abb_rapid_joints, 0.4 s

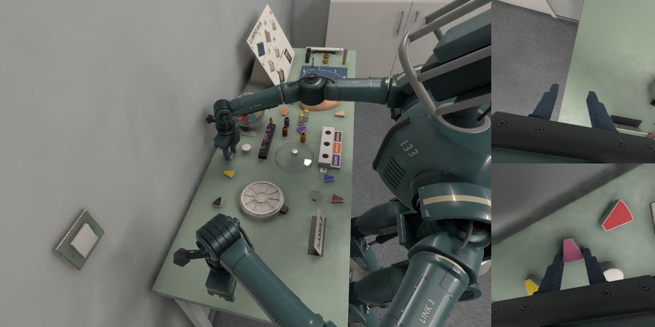R joints 84 9 -96 33 -88 82 -143, 639 -157 818, 1 -1 -100, -23 -97 1, 33. L joints 97 67 -85 98 -86 101 -148, 450 368 970, 0 0 -100, 0 -100 0, 47. Torso joints 325. Base. Camera 305 584 1620, 24 -64 -73, -96 -26 -9
T_ROB_R: MoveAbsJ [84.5,8.8,-95.8,32.6,-88.1,81.7,-142.8], vmax, fine, tool0;
T_ROB_R: g_MoveTo 33.4;
T_ROB_L: MoveAbsJ [96.9,66.6,-84.6,97.8,-85.7,101.5,-148.3], vmax, fine, tool0;
T_ROB_L: g_MoveTo 47.5;
Set_torso [324.8];
Set_base [0.0,0.0,0.0];

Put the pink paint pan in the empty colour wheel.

T_ROB_R: MoveAbsJ [90.8,11.4,-94.5,39.8,-86.6,88.0,-138.0], vmax, fine, tool0;
T_ROB_R: g_MoveTo 27.5;
